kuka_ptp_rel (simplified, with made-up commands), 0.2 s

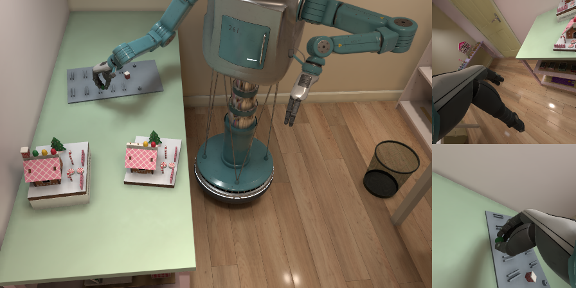R joints 8 29 6 100 -12 -101 81, 389 -520 100, 3 -6 -100, -2 -100 6, 10, tips 15 35 124, 23 60 125, 7 58 125. L joints 118 78 -113 137 60 -68 65, 412 294 313, 0 0 -100, -100 0 0, 96, tips 15 12 123, 21 -106 124, 4 -106 125. Torso joints 378. Base. Camera 1407 399 1162, -64 -24 -73, -41 91 6

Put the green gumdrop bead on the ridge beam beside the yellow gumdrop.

R: PTP_REL {A1 1.68, A2 -0.59, A3 -4.50, A4 1.99, A5 -0.36, A6 1.14, A7 -3.37}
R: GRIP(0.0)
